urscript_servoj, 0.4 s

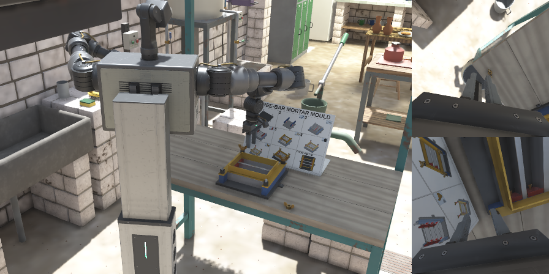R joints 80 57 -109 105 -64 -12 76, 434 -407 964, 0 0 -100, -87 50 0, 45. L joints 99 28 -115 129 -69 -6 26, 399 198 1074, 0 0 -100, 31 -95 0, 20. Torso joints 917. Base. Camera -1524 -359 1933, 90 8 -43, 10 -100 1
servoj([1.3999, 1.0003, -1.9106, 1.8398, -1.1207, -0.2129, 1.3253]) # right
rq_move(150) # right
servoj([1.7345, 0.4960, -2.0036, 2.2527, -1.2048, -0.1060, 0.4507]) # left
rq_move(209) # left
set_torso([0.917])
set_base([0.000, 0.000, 0.0000])

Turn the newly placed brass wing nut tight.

servoj([1.3943, 0.8955, -1.9129, 1.9114, -1.1510, -0.2584, 1.2523]) # right
rq_move(149) # right
servoj([1.7324, 0.4971, -2.0047, 2.2499, -1.2040, -0.1075, 0.4467]) # left
